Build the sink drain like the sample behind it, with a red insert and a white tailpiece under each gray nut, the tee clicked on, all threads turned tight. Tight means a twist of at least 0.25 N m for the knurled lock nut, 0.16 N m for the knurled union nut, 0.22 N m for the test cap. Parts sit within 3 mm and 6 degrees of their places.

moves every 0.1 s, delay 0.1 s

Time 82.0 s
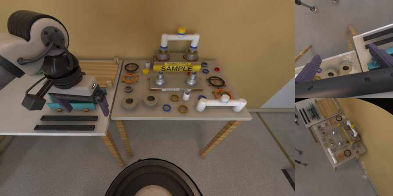C548 R453582308501600500401501512110e417548228

hold
B503499500
B512497500
B524494500
B537491500
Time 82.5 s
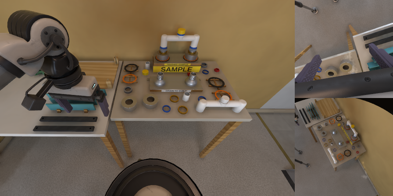C548 R453582309501600500401501512110e417548228

B547488500
B556485500
B562483500
B565483500
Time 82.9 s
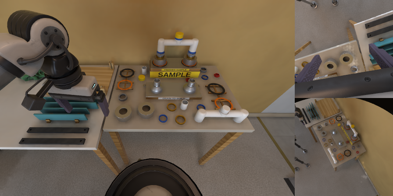C548 R453582309501600500401501512110e416548226

B566483500
B565483500
B561484500
B555486500
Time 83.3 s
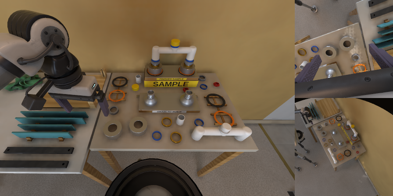C548 R453582308501600500401501512110e416548225

B547488500
B537491500
B525493500
B512497500
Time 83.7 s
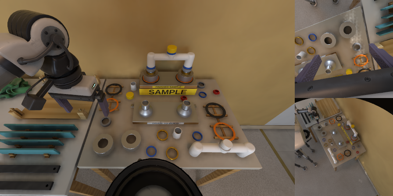C549 R453582308501600500401501512110e417548227

hold
hold
hold
hold
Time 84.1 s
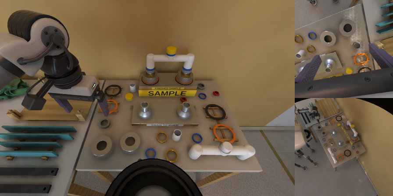C548 R453582308501600500401501512110e417548229

hold
hold
R500506511500500500460
R500514524500500500460
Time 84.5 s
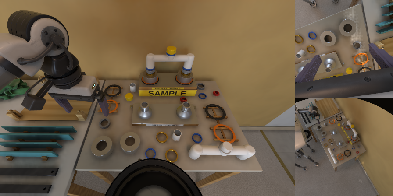C548 R453582309501600500401501512110e417548228

R500522537500500500460
R501526543500499500460e495500540
R501527547500499500460e496501544
R501528548500499500460e497505545
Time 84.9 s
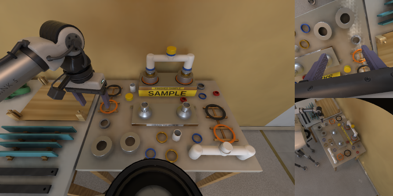C548 R453591324501600499401501511071e415549241

R501529549501500500464e499508546
R500529549501499501500e501509545
R500528549e503511545
R501528549e505513544
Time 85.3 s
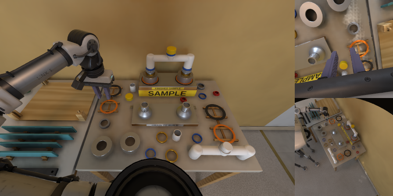C548 R453603344500600499401501510028e414552260

R501528549501499500500e507515544
R501528548e509515543
R500529548e511516542
R500529548500499500500e514517542
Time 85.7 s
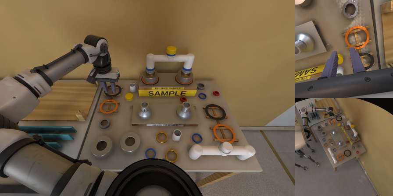C548 R454614363501600500400501509028e417557278

R500529549e517518542
R501529549e519518540
R501530547501499501500e521520539
R501532546e524520539
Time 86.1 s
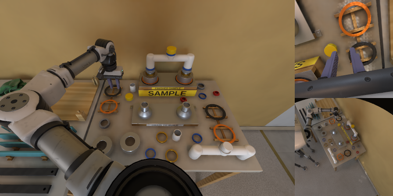C548 R454626383501600499400501508028e424564295

R500536543e525522536
R500537537e524523531
R500534524501499500500e517520521
R500527512
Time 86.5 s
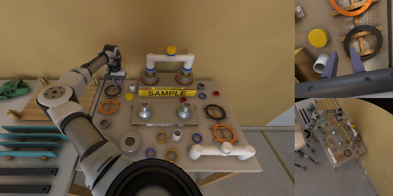C548 R455640399500600500400500508028e434573310

R499515504
hold
hold
hold
hold
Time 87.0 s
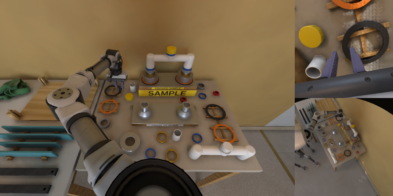C548 R454646401500600500400500507028e436577313

R498507501
R497513502
R498516502
R500513501
R500509500
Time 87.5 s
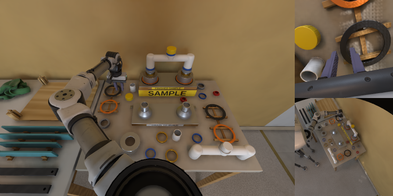C548 R453650402500600500400500507028e437580313

R500504500
hold
hold
R500500500499500500481
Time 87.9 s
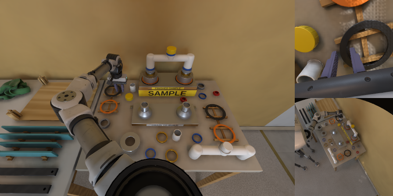C548 R453652402500600500400500507028e437581313

hold
R500500500500500500500
hold
hold
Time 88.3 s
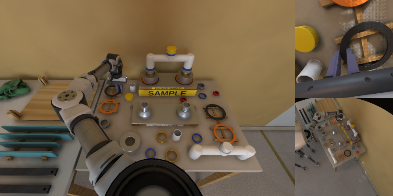C548 R453652402500600500400500507014e437581313

hold
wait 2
R501489499
R504478497
R514469488
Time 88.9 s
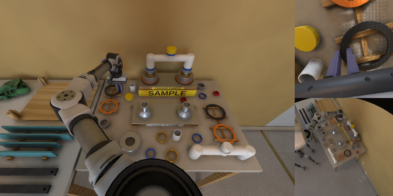C548 R454649401500600500400500507014e437581313

R525469479e488477486
R533472472e487476484
R537476468
R540478467
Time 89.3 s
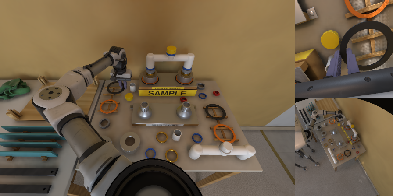C548 R464638392500600500400500507014e433572308

R540480467500500500500
R540481466e495485491
R540481466e497484493
R540481466e500483496
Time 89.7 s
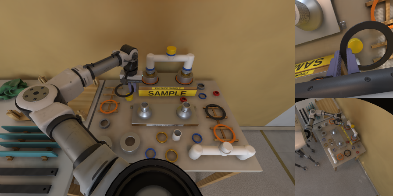C548 R481630378499600501400499507014e430567304

R540481466
R541483466
R541485466
R539492468e506490505
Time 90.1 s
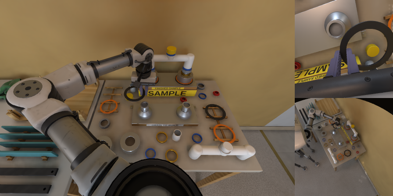C548 R497623364499600500400499507014e430561303

R534499471e507492506
R523508481
R512514490
R504512497
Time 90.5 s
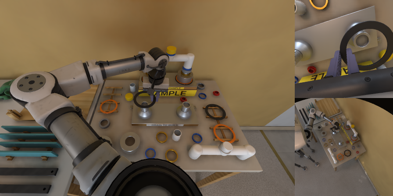C548 R509623354500600500400500507014e433558305

hold
hold
hold
R499510498
R498520496501500500500
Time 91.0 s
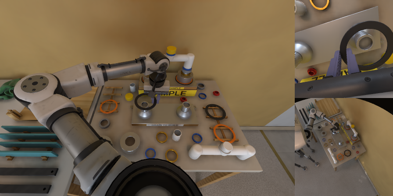C548 R509625354500600499400500507014e433560306

R499528497
R499529499e499512502
R500528500e500511503
R500523500e501509503
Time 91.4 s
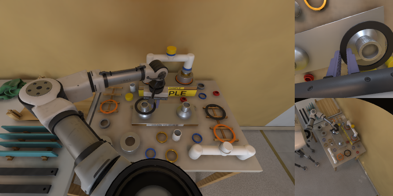C548 R509635353500600500400500507014e432565306

R501515500
R500508500
R500503500
hold
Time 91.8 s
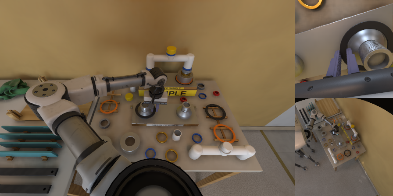C548 R509642353500600500400500507014e432568307

hold
R500500500500500500510
R500500500500500500503
hold
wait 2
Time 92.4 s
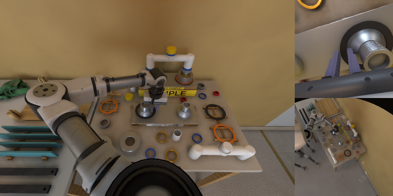C548 R509643353500600500400500507023e432568307

hold
hold
hold
R500488500
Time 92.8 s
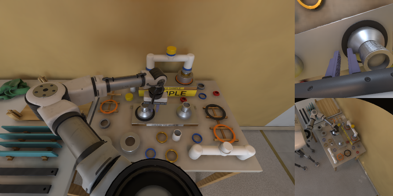C548 R509643353500600500400500507017e432568307

R500475500500500500540
R499465500500500500540
R496463500500500500540e498481493
R484470503499500500540e493484487
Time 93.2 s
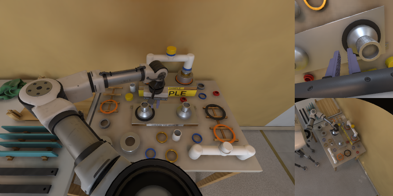C548 R509632353500600500400500507017e432564306

R471481507499500500540e488491482
R459491510500500500540e484499477
R452497512500500500540e482502474
R448502512500500500540e483505474
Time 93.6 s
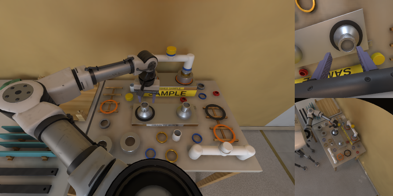C548 R496625356500600500400500507061e427560299

R448505512500500500540e485505476
R448506512500500500528
R448506512
R448507512
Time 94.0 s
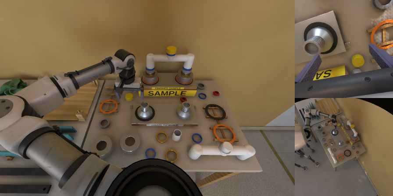C548 R475627361501600500400501507110e421562289

R449509511e493507487
R450513511e495505490
R453518511
R460528510
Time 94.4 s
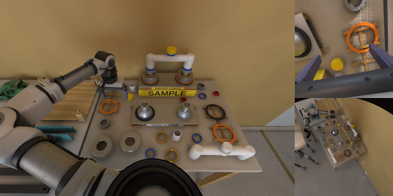C548 R451632366500600500400500507110e417567282

R470535508
R482535504
R493527501e500513502
R499515500e501503503
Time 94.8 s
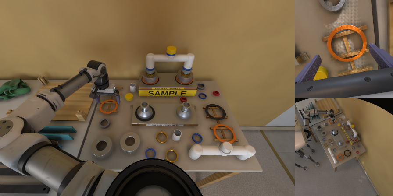C548 R443644368501600500400501507110e417574282

Re501499502
R500500500500500500500
hold
R500500500
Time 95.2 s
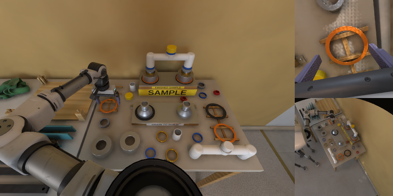C548 R443645368500600500400500507110e417573282

R497506500
R494511500e500502501
R495514499
R498512499
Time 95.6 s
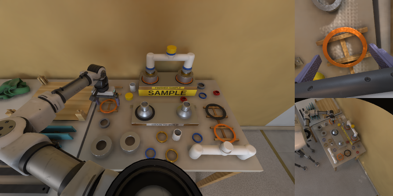C548 R441649369500600500400500507110e417575282

R499510499
hold
R500502500
R500500500500500500491
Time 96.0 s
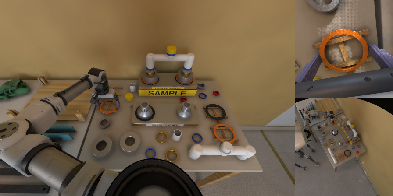C548 R441652368500600500400500507110e416577282

hold
hold
hold
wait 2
R501487500
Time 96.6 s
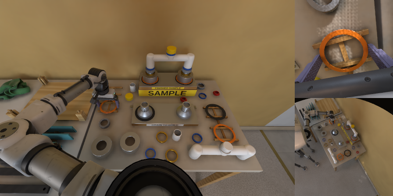C548 R441652368500600500400500507105e416577282

R504474500
R514463497e501478500
R526460493
R537464490
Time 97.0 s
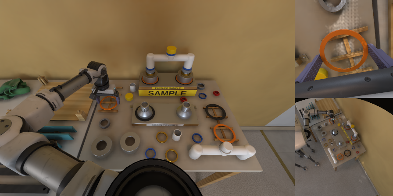C548 R445641368500600500400500507105e417572282

R544471488
R549478487e505483507
R551481487
R552483487500500500500
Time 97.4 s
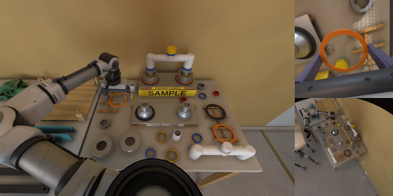C548 R463630362500600500400500507105e418565283

R552485487
R553488487e512488519
R551493487
R543503488
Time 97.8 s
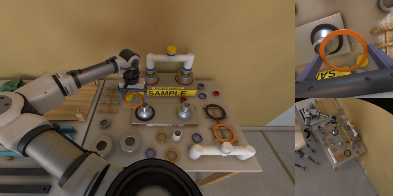C548 R484624357500600500400500507105e422560290

R532514492
R517530496
R507541498e501518508
R501540499e500518505
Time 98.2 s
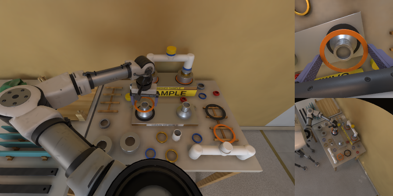C548 R496632354500600500400500507105e426562297

R500530500e500512503
R500518500e500510502
R500508500e500505501
hold
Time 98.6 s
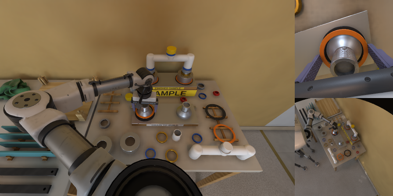C548 R496644353500600500400500507105e426568298

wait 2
R499500500
hold
R499500500
hold
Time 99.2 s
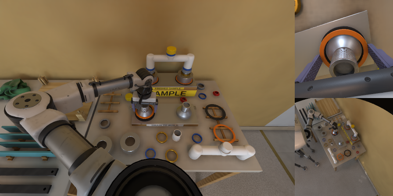C548 R495644354500600500400500507105e425568298

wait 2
R500502500
R500504500
R500506501
R500507500
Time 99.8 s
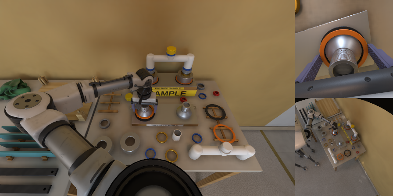C548 R495645354500600500400500507105e425569298

R500507500
R500507500
R500505500
R500504500500500500510
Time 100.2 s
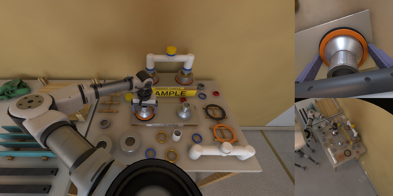C548 R495647354500600500400500507105e426571299

hold
hold
hold
hold
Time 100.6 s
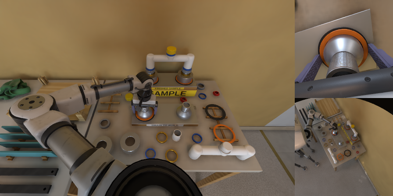C548 R495648354500600500400500507110e426571299

hold
hold
hold
R501500500
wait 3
R500488500
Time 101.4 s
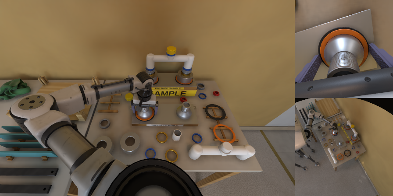C548 R496648354500600500400500507110e426571299

R499474499e499485496
R497461498e499476493
R493457496
R482462490
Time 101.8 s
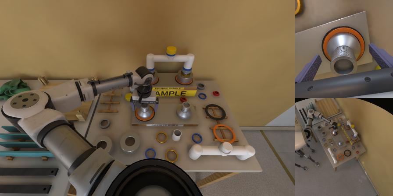C548 R495639353500600500400500507110e425566297

R469471483
R459483477
R455492475e480495450
R453499474
